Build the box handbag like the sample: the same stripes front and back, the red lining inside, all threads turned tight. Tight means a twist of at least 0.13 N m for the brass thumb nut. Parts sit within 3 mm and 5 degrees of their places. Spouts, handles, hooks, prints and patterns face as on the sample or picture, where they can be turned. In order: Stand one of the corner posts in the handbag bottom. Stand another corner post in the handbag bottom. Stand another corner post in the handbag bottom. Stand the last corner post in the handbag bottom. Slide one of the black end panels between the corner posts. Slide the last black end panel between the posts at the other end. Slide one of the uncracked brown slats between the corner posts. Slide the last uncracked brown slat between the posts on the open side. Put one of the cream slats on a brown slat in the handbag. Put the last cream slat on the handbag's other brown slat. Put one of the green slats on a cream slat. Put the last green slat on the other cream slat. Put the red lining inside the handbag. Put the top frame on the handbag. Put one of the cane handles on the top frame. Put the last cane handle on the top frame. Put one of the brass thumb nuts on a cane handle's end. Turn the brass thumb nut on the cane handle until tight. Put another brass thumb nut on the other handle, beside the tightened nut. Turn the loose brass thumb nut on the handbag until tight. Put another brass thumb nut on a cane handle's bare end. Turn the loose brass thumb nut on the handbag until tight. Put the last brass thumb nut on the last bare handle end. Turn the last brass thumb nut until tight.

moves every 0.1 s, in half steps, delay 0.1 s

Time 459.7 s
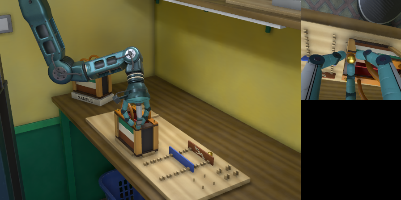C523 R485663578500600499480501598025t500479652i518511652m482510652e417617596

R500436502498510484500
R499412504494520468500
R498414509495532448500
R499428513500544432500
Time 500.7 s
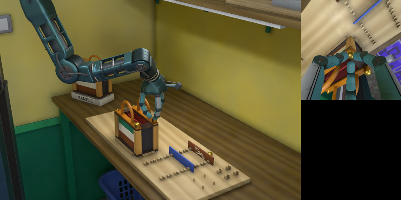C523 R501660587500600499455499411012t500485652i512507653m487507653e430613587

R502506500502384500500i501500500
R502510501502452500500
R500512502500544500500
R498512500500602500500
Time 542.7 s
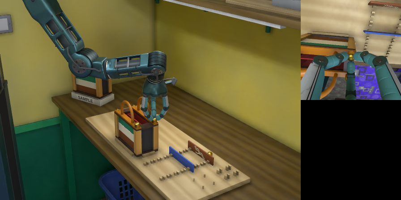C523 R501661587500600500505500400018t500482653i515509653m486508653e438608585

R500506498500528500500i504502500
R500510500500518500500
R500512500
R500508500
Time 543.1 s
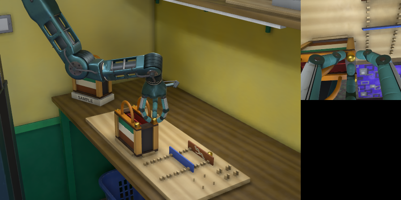C523 R501663587500600500491500400026t500478653i519511653m482511653e436609586

hold
hold
Rt500505500i495497500m505497500
hold
Rt500505500i495497500m505497500
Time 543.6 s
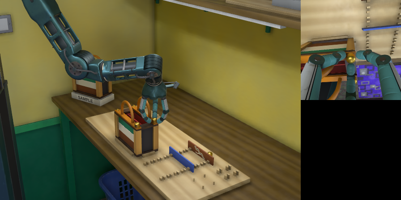C523 R501664587500600500491500400022t500481653i517510653m484509653e436610586

Rt500505500m505497500
Rt500509495i488493493m512493493
Rt500518490i477487484m522487484
Rt500518490i476486484m523487484
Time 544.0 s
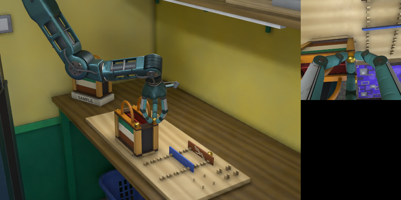C523 R501664587500600500491500400015t500484652i514508653m487508653e436610586

Rt500517490m522487484
Rt500519490i476486484m524486483
Rt500519489i476486483m524486482
R500498500500508500500
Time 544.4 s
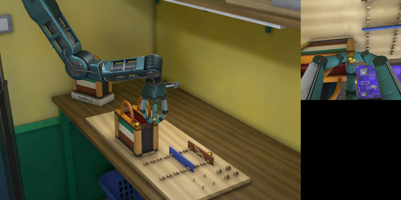C523 R501664587500600500491500400013t500485652i513508652m487507652e436610586

R500498500500524500500
R500498500500536500500
R500498500500540500500t500521487i472484480m527484479
R500498500500540498500t500524485i470482477m530483476
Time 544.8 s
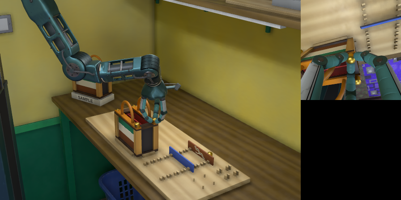C523 R501664587499600500469500405013t500485652i513508652m488507652e432612586

R500498500500540498500t500527483i467481473m532481473
R500498500500540500500
R500498500500540500500
R500498502500538500500
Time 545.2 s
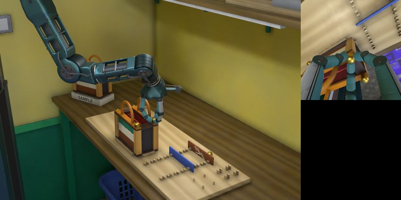C523 R501664587500600500443500418012t500485652i513507652m488507651e427614588

R500496502500538500500
R500496500500540500500
R500498500500540498500
R500498500500530498500
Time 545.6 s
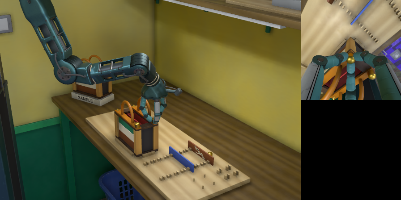C523 R501664587500600500422500437012t500485652i513507651m488507652e423616590

R500496500500516500500
hold
hold
hold
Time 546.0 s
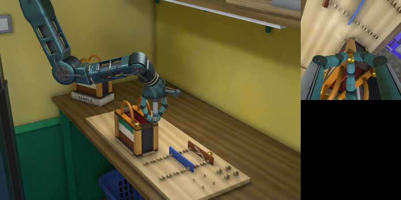C523 R501664587499600500418500443012t500485652i513507651m488507651e423616590

hold
Rt500514493i482489489m518490489
Rt500501500i499500500m501500500
Rt500499500i501500500m499500500
Rt500499499i501501499m499500499
Rt500499499i501500499m499500499
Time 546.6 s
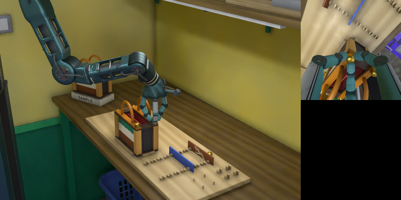C523 R501664587500600500418500443018t500482652i515509652m486508652e423616590

Rt500498499i501501499m499501499
R500500500t500497500i502501500m498501500
Rt500498500
Rt500501500
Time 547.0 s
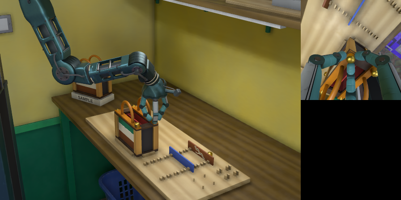C523 R501664587500600500418500443022t500480652i517510652m484509652e423616590

Rt500501500m498501500
Rt500499500i501501500
Rm498501500
Rt500498501i501501501
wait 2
R500500500500470500500
R500498500500440500500
